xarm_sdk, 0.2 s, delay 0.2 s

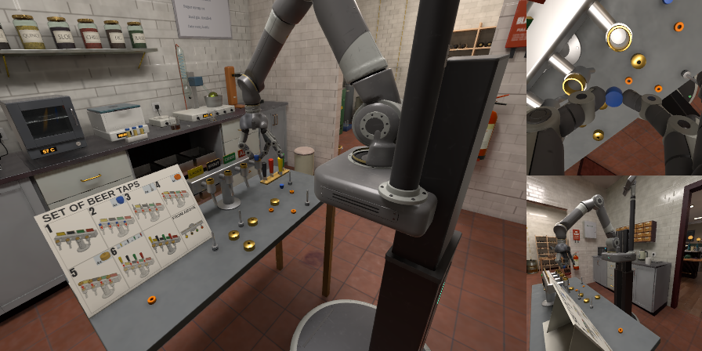R 545 6 1039, 0 0 -100, -69 -73 0, 17, tips 0 -22 176, 30 100 174, 0 19 177, -30 102 173. Base. Camera -190 668 1392, 66 -62 -42, -70 -71 -6
arm.set_servo_cartesian([545.3, 6.0, 1039.4, 179.9, -0.2, -43.2])
arm.set_gripper_position(97)
arm.move_thumb(0.0, -21.7, 175.6)
arm.move_index(30.3, 100.1, 174.5)
arm.move_middle(0.0, 18.9, 177.4)
arm.move_ring(-30.3, 102.2, 173.3)
base.move(0.0, 0.0, 0.0)

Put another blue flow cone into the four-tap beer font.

arm.set_servo_cartesian([581.4, 48.7, 1043.3, 179.8, 0.0, -45.7])
arm.set_gripper_position(15)
arm.move_thumb(0.0, -17.1, 173.8)
arm.move_index(30.3, 100.0, 174.4)
arm.move_middle(0.0, 11.1, 174.6)
arm.move_ring(-30.3, 101.1, 173.9)
